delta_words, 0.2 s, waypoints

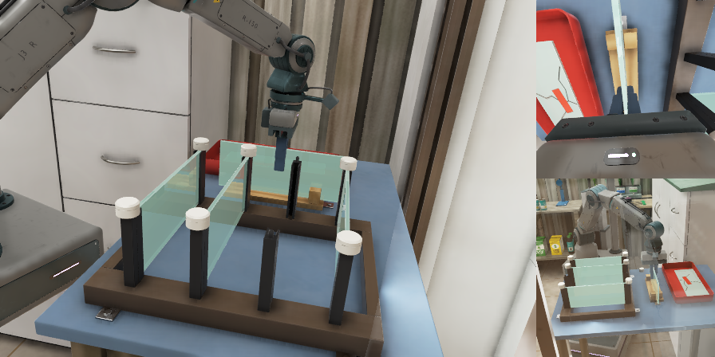R 49 295 820, -1 100 0, -17 0 -99, 6. Camera 375, 3 37 93, 100 -8 0

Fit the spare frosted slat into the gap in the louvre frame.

R up 47 tipaway 0 close 6
